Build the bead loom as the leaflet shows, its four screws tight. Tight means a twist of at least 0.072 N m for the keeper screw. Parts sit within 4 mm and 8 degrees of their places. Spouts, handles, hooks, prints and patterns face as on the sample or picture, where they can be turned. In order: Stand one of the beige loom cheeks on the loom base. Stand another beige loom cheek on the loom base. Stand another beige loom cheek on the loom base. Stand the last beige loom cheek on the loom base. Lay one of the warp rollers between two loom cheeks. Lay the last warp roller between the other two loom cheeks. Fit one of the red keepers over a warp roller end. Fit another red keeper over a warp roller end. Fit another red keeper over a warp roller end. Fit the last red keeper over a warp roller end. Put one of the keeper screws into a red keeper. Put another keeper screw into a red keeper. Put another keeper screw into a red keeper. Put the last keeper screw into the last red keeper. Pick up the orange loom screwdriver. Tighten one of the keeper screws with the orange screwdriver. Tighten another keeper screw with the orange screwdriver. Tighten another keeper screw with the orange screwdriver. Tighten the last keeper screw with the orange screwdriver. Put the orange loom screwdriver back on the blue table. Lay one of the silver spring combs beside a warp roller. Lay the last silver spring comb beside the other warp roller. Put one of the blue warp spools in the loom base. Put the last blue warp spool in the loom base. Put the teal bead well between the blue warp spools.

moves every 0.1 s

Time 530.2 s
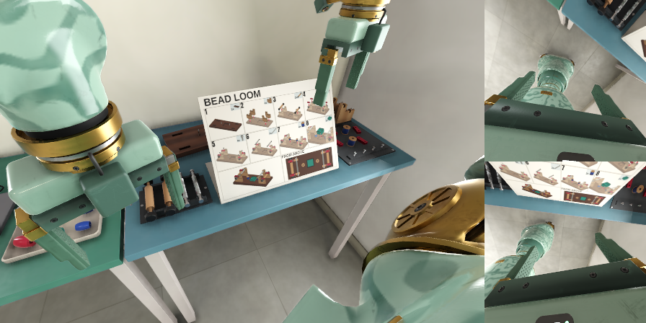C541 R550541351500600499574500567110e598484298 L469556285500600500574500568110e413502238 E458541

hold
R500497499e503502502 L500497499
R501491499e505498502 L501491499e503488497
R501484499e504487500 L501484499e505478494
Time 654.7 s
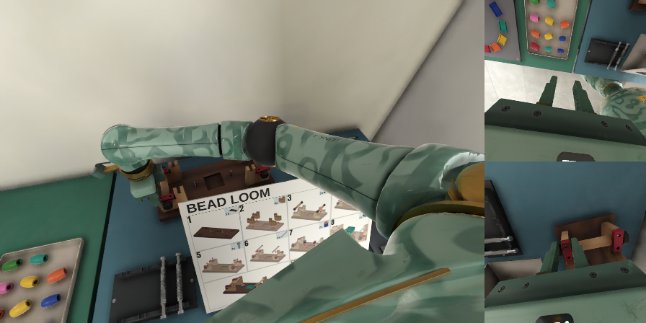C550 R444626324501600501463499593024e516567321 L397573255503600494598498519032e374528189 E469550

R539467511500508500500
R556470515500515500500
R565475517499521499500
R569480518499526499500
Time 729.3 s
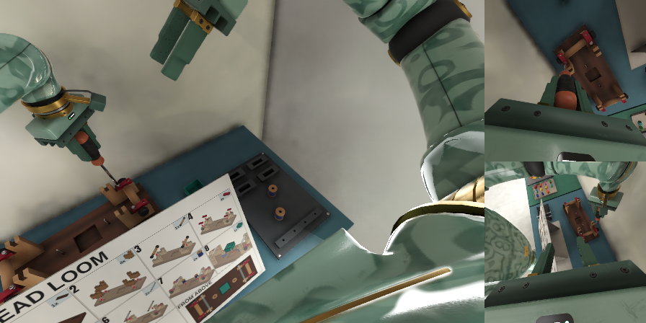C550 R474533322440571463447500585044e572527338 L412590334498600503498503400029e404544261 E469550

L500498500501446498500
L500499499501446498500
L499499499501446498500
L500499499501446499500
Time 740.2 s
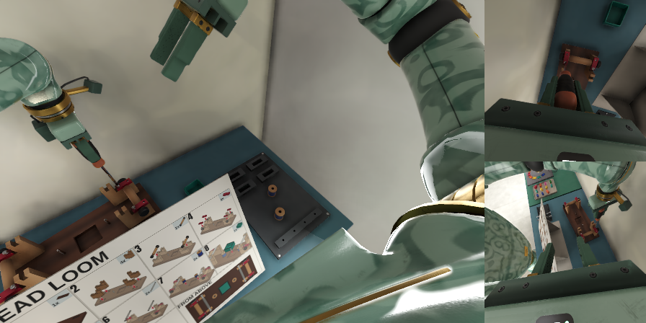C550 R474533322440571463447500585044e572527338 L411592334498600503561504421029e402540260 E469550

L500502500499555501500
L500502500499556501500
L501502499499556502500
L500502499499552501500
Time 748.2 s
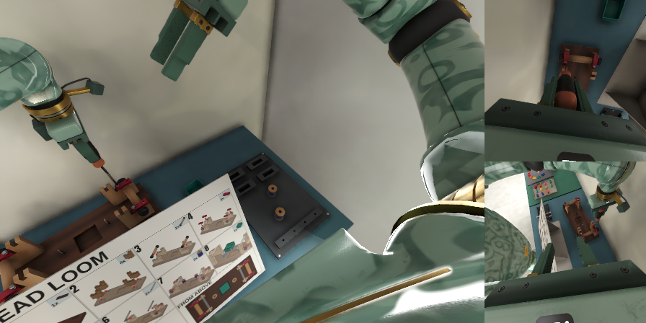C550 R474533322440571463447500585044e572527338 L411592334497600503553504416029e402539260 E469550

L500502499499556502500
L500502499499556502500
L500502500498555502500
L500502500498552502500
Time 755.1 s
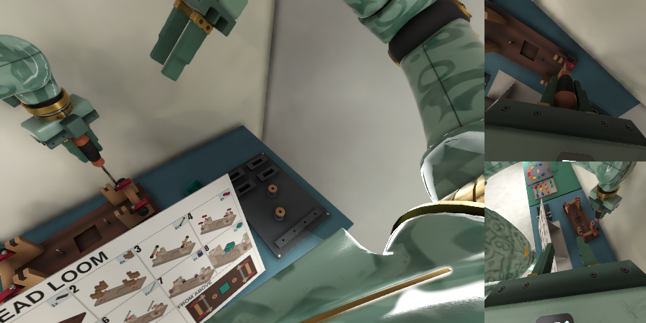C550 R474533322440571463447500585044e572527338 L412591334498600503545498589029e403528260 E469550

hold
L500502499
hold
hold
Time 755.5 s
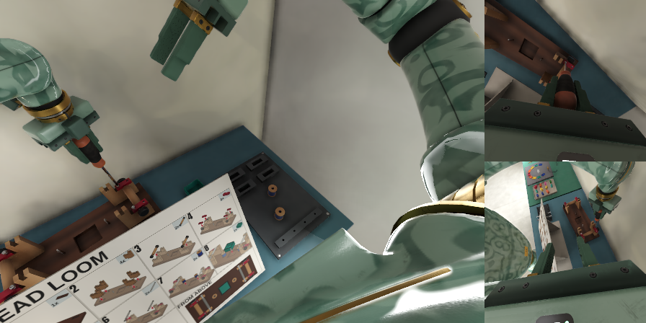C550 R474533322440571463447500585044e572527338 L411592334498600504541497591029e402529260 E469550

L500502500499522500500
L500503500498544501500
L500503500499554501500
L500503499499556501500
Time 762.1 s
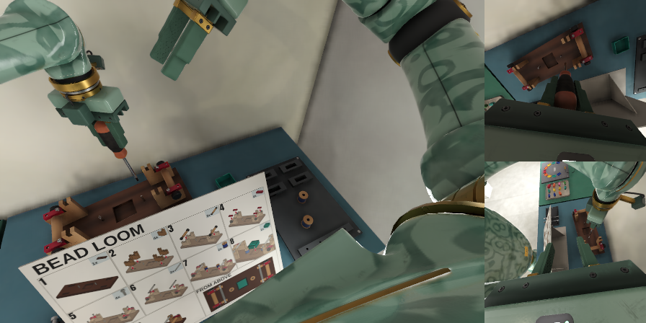C550 R474533321440571463447500585044e572527338 L433579332499600498599501488029e409525264 E469550

L517488498500492500500
L516494498500481500500
L516498499500467500500
L516501499501456500500
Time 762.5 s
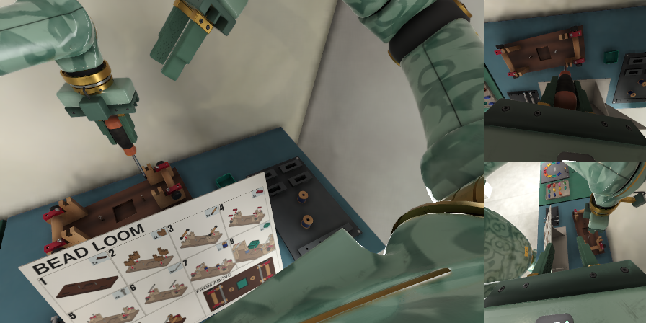C550 R474533321440571463447500585044e572527338 L439577332499600498597501523029e412520266 E469550

L515503498501450500500
L514504498501447500500
L513505499501446500500
L512506499501446500500
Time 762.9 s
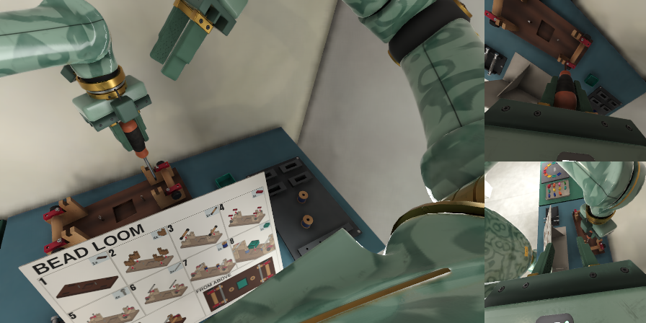C550 R474533321440571463447500585044e572527338 L444579332500600499563501578029e415515266 E469550

L511508499501446500500
L510510499501448500500
L507511499500454500500e512490503
L505511499500463501500
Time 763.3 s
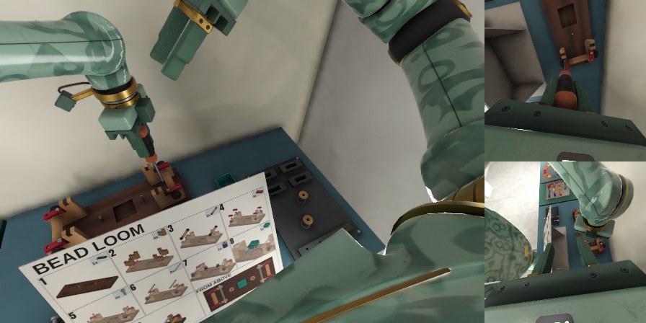C550 R474533322440571463447500585044e572527338 L448584332501600500488500599029e419511267 E469550

L503511499500476501500
L503510499501488500500
L501506499500495500500
hold
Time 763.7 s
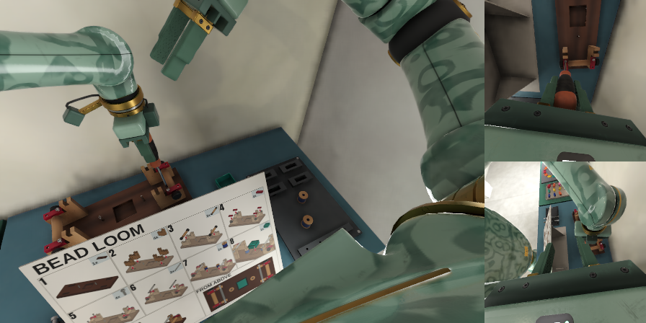C550 R474533322440571463447500585044e572527338 L449588331500600500471500596029e421511268 E469550

L500499500500500500500
hold
L500500500
L500503499
L500505499
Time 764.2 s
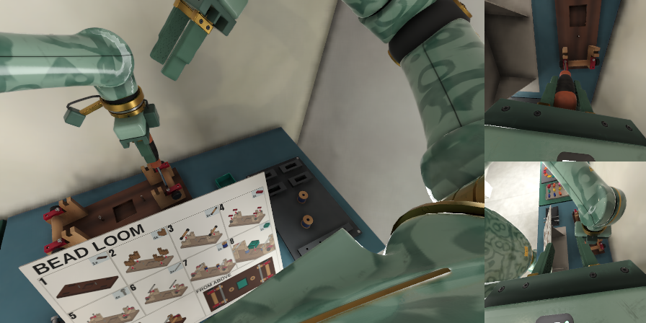C550 R474533322440571463447500585044e572527338 L449589331500600500471500596029e421512268 E469550

L500506499
L500505500
L500505499
L500504499501503500500
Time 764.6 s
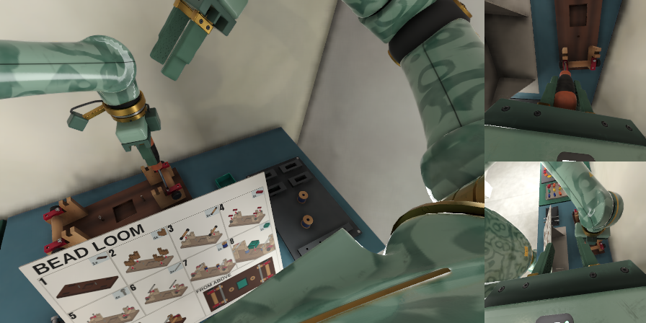C550 R474533322440571463447500585044e572527338 L449591331500600500471500596029e421513269 E469550

L500503499501519500500
L500503500500537500500
L500503500500546500500
L499503500500548500500
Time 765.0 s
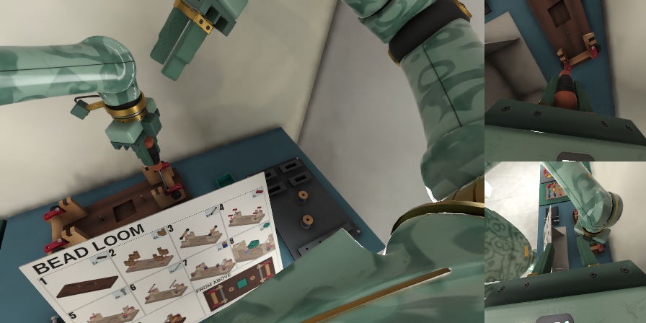C550 R474533322440571463447500585044e572527338 L449591331500600501522499598029e419516268 E469550

L499503499500549499500
L499503500500546499500
L500503500500530500500
hold
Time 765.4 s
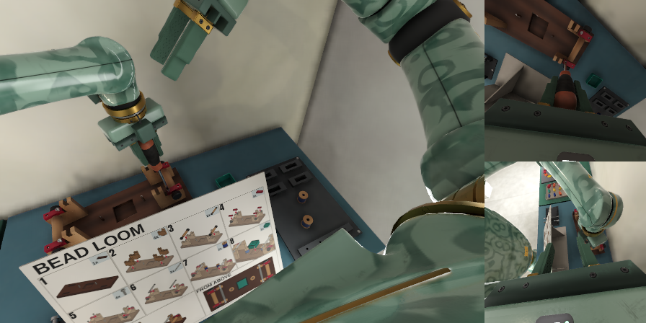C550 R474533322440571463447500585044e572527338 L449591331500600500567500574029e416521268 E469550

hold
hold
L500502500500524500500
L499502500500548500500e495512499
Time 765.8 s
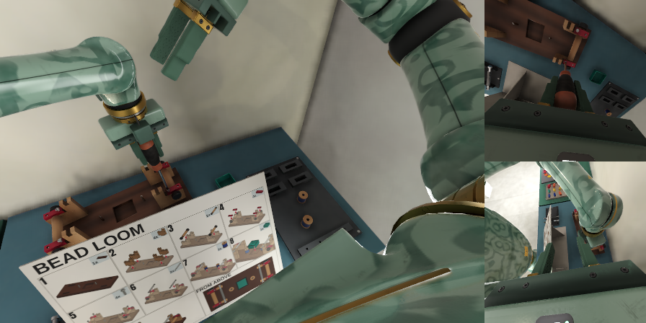C550 R474533322440571463447500585044e572527338 L449591331500600500576500565029e416522268 E469550

L499502500500559499500
L499502499500559499500
L500502500500560500500
L500502500500560500500
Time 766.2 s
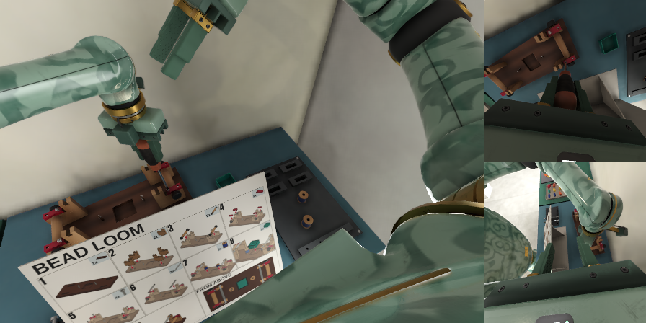C550 R474532321440571463447500585044e572527338 L449591331500600500597500476029e414528268 E469550

L500502500500560499500
L500502500500560499500
L500502500500560499500
L500502500500560499500e499513498
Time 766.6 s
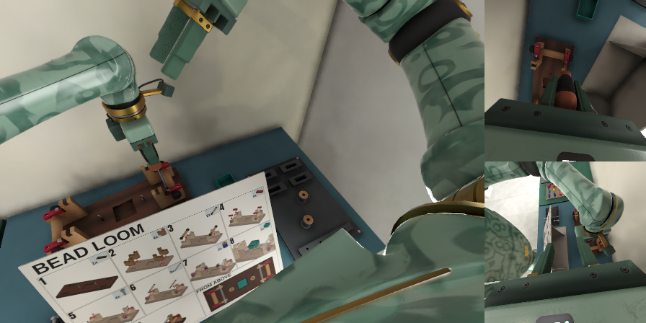C550 R474532321440571463447500585044e572527338 L449591331500600500546500411029e414535268 E469550

L500502499500561500500
L501502499500561500500
L500502500500560500500
L500502500500560499500
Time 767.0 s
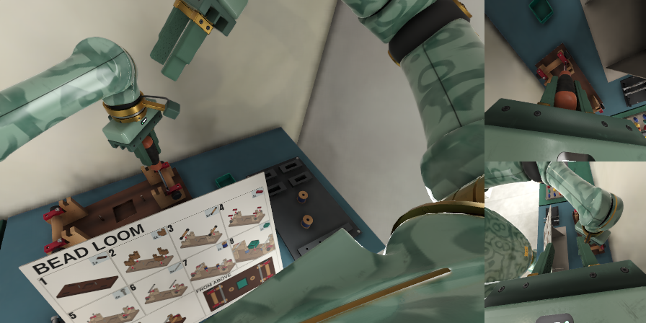C550 R474533322440571463447500585044e572527338 L449591331500600500463500407029e414540268 E469550

L500502499500560499500
L501502499500560500500
L501502499500560500500
L500502500500560500500
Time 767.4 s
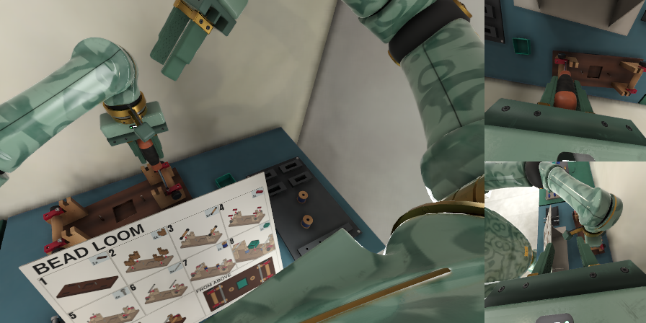C550 R474533322440571463447500585044e572527338 L449591331500600500405500467029e415546268 E469550

L500502500500560500500
L500502499500560500500
L500502499500561500500
L500502499500557500500
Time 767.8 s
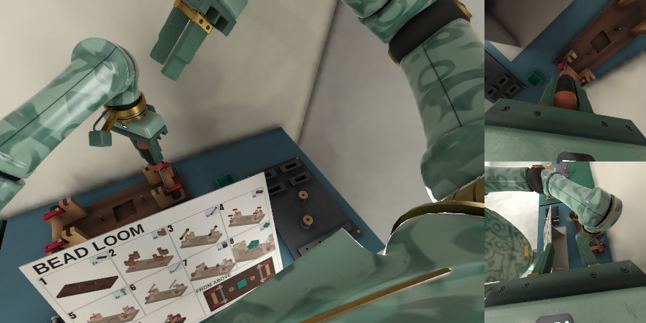C550 R474533322440571463447500585044e572527338 L449591331500600500409500541029e417551267 E469550

L500502500500536500500
L500501500500514500500
hold
hold
L499498500
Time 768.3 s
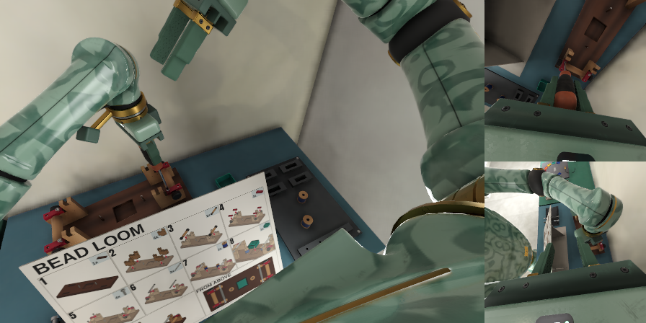C550 R474533322440571463447500585044e572527338 L449591331500600500426500568029e418553267 E469550

L499495500500496500500
L499494500500476500500
L500497499500455500500
L500498499500443500500
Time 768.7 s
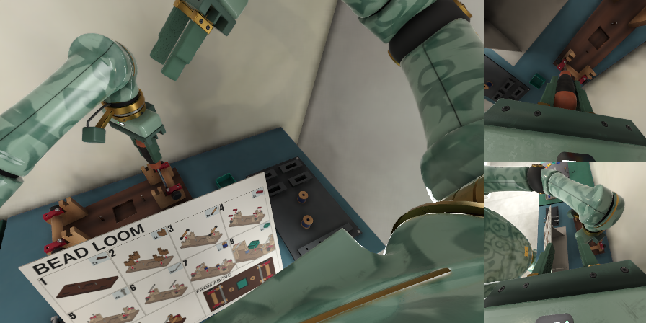C550 R474533322440571463447500585044e572527338 L449590331500600500408500540029e417550268 E469550

L500499500500441500500
L500499500500441500500
L500499499500441500500
L500499499500441500500
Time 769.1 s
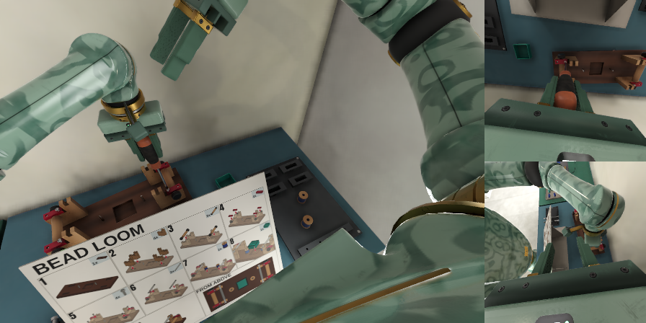C550 R474533322440571463447500585044e572527338 L449590331500600500409500458029e415544268 E469550

L500499499500441500500
L500499499500440500500
L500499499500440500500
L500499499500441500500
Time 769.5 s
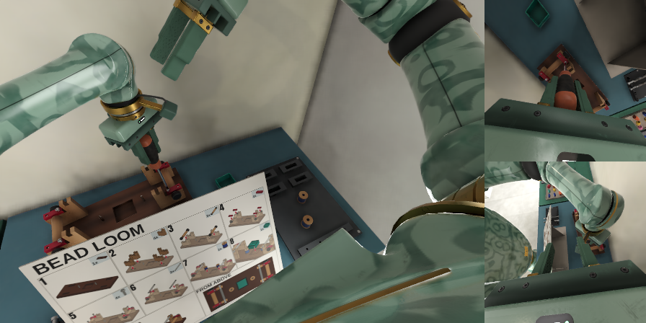C550 R474533322440571463447500585044e572527338 L449590331500600500473500404029e413538267 E469550

L499499499500441500500
L500499499499440500500
L500499500499440500500
L501499500500441500500
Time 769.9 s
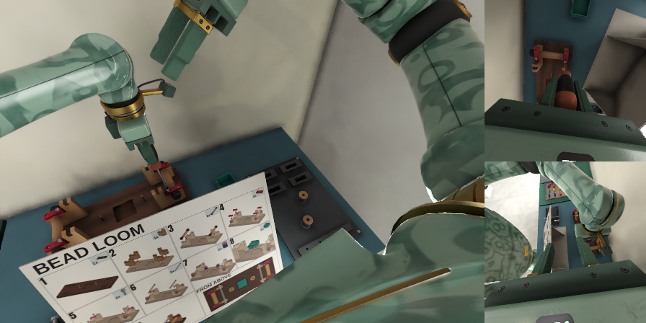C550 R474533322440571463447500585044e572527338 L449590331500600500555500417029e414532268 E469550

L500499499500441500500
L500499498500440500500
L500499499500440500500
L501499499500441500500
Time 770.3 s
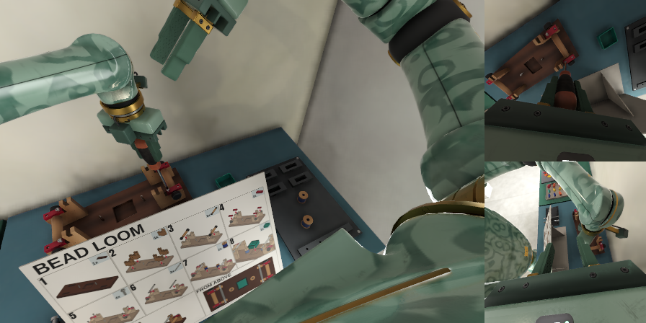C550 R474533322440571463447500585044e572527338 L449590331500600500597500477029e414526268 E469550

L501499500500441500500
L500499500500441500500
L500499499500444500500
L500503499499464500500
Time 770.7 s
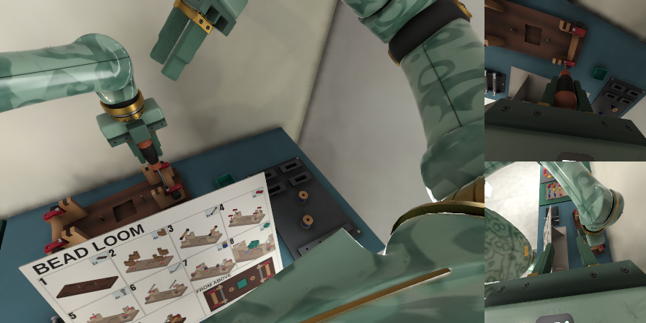C550 R474533322440571463447500585044e572527338 L449590331500600501582499557029e416520268 E469550

L500506499500490500500
L500505499500522500500e499506501
L500502499500546500500
L500502500500558500500
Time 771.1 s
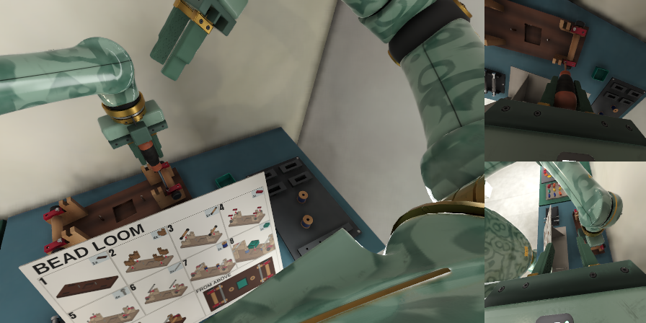C550 R474533322440571463447500585044e572527338 L449591331500600500582500557029e416522268 E469550

L500502500500560500500
L500502500500560499500
L500502500500561499500
L500502500500561499500
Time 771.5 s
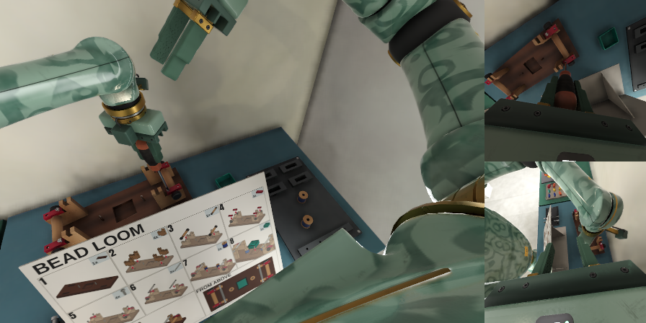C550 R474533322440571463447500585044e572527338 L449591331500600500594500467029e414529268 E469550

L500502500500561499500
L500502499500561499500
L500502499501561499500e498514500
L500502499500561499500
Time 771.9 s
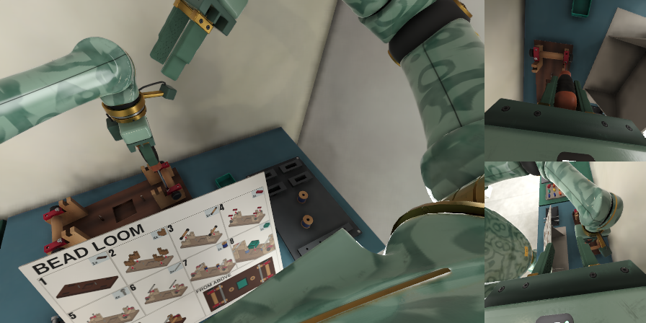C550 R474533322440571463447500585044e572527338 L448591331500600500546500411029e413535268 E469550

L500502500500561499500
L501502500500561500500
L501502500500561500500
L500502499500561499500
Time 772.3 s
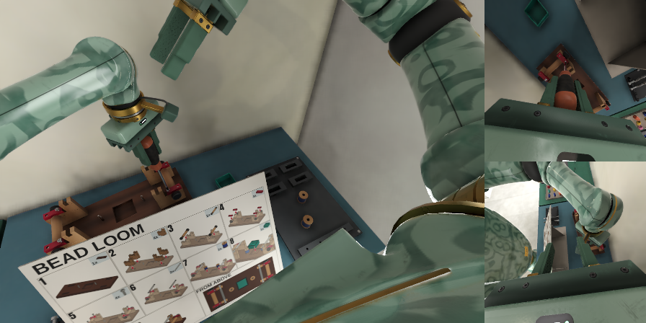C550 R474532321440571463447500585044e572527338 L449591331500600500463500407029e414541268 E469550

L500502499500560499500
L500502499500560499500
L501502499500561500500
L501502499500561500500
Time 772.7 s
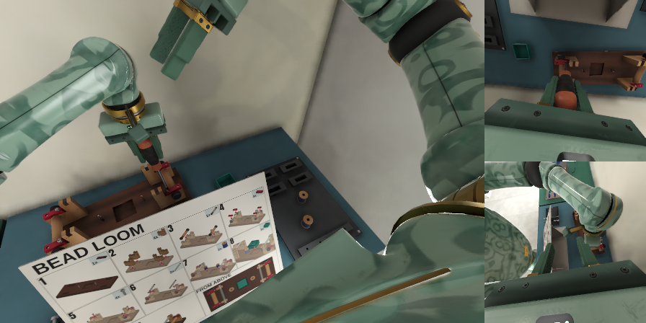C550 R474532321440571463447500585044e572527338 L449591331500600500403500478029e415546267 E469550

L500502499500561500500
L500502499500561499500
L500502499500557499500
L500502499500537500500
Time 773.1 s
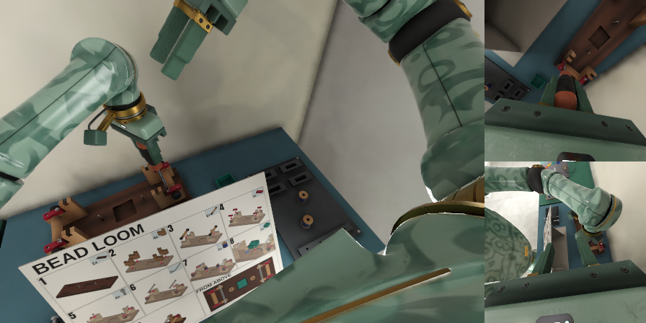C550 R474532321440571463447500585044e572527338 L449591331500600500413500550029e417551267 E469550

L500502500500515500500
hold
hold
L500498500
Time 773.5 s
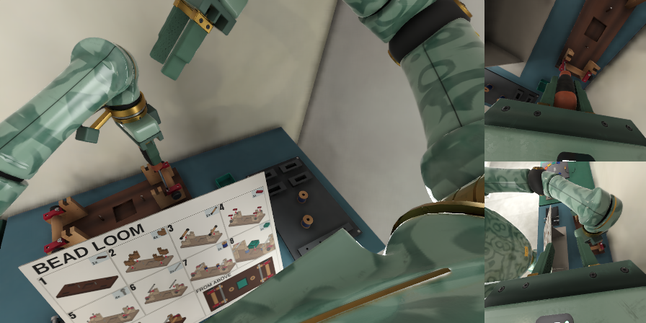C550 R474532321440571463447500585044e572527338 L449591331500600500426500568029e418552267 E469550

L500495500500497500500
L500494500500477500500
L500496499500455500500
L499498499500443500500
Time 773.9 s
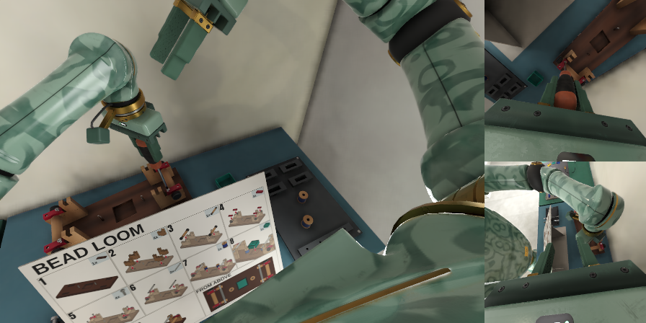C550 R474532321440571463447500585044e572527338 L449590331500600500405500531029e416549268 E469550

L499499500500441500500
L500499500500441500500
L500499500500440500500
L500499499500440500500
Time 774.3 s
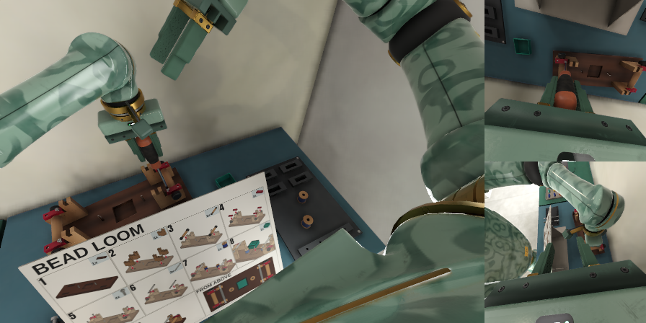C550 R474532321440571463447500585044e572527338 L449590331500600500414500448029e415543268 E469550

L500499499500441500500
L500499499500441500500
L500499499499441500500
L499499499499440500500
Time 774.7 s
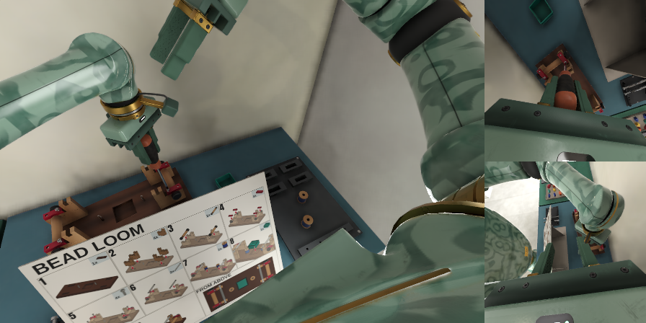C550 R474532321440571463447500585044e572527338 L449590331500600500482500402029e413537268 E469550

L500499499500440500500
L500499499500441501500
L500499499500441500500
L500499500500441500500
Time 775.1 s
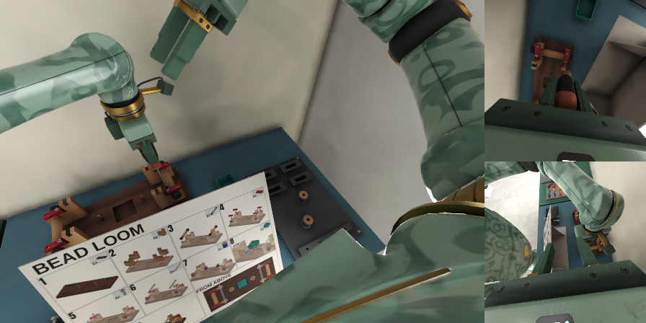C550 R474532321440571463447500585044e572527338 L449590331500600500563500422029e413531268 E469550

L500499499500440500500
L500499499499440500500
L501499499500441500500
L501499499500441500500
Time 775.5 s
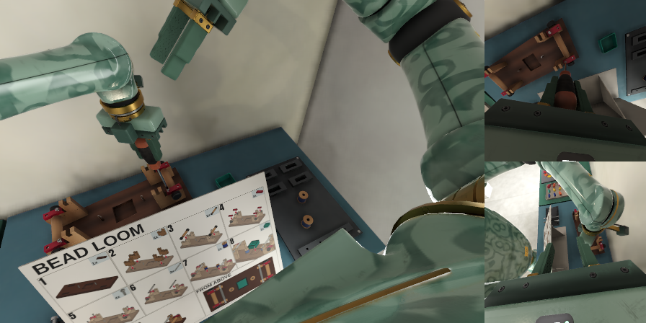C550 R474532321440571463447500585044e572527338 L449590331500600500600500497029e414525268 E469550

L501499499500441500500e505482500
L500499499500440500500
L500500500500444500500
L500503499500464500500
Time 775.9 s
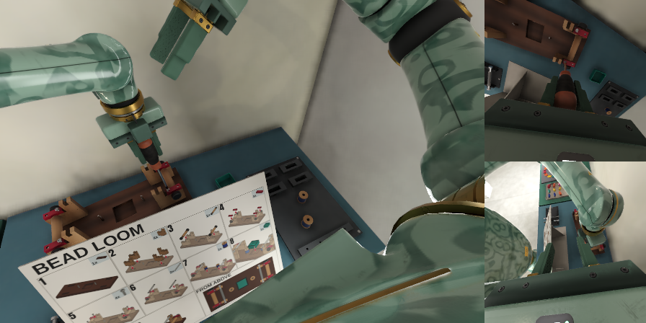C550 R474532321440571463447500585044e572527338 L449590331500600500571499570029e417519268 E469550

L500506499500490500500
L500505499500522500500
L500502500500546500500
L500502500500558500500e496515501
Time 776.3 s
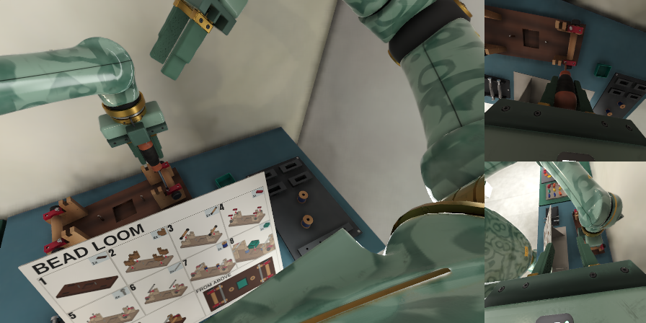C550 R474532321440571463447500585044e572527338 L449591331500600500592500539029e416521268 E469550

L500502500500560500500
L500502500500560499500
L500502500500561499500
L500502500500561499500
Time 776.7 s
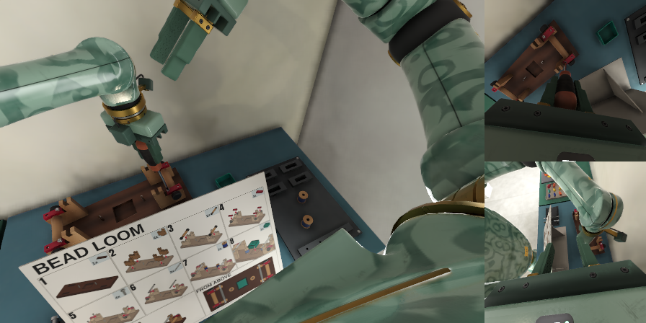C550 R474533322440571463447500585044e572527338 L449591331500600500590500456029e414528268 E469550

L500502499500561499500
L500502499500561499500
L500502499500561499500
L500502500500561499500
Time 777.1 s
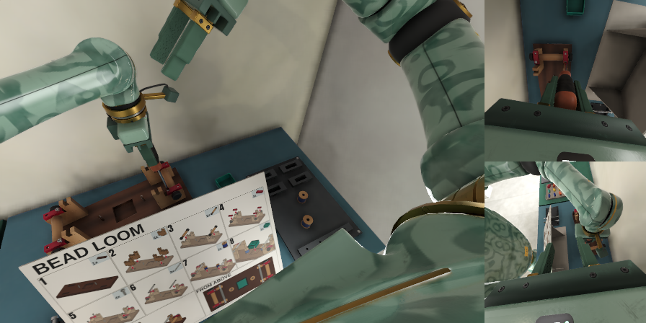C550 R474533322440571463447500585044e572527338 L449591331500600500526500403029e413534268 E469550

L500502500500561499500e500513500
L501501499500560499500
L501501499500560499500
L500501499500561499500
